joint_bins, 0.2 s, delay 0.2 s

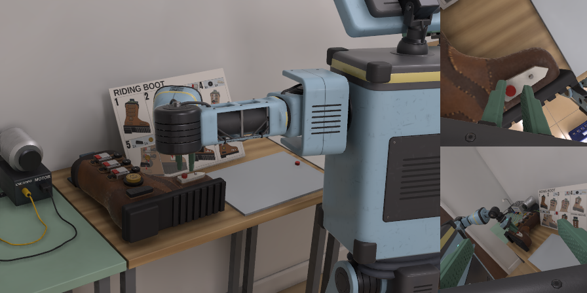R joints 46 47 4 123 -55 70 -3, 343 -204 486, 12 99 -7, 93 -14 -35, 110. L joints 89 111 -93 131 -94 62 -5, 262 472 157, 25 -12 -96, -42 -91 0, 21. Torso joints 514. Base. Camera -1331 857 978, 87 -26 -42, -27 -96 5

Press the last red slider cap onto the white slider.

128 128 128 128 128 128 128 255 125 101 134 136 114 132 164 71 128 128 128 128
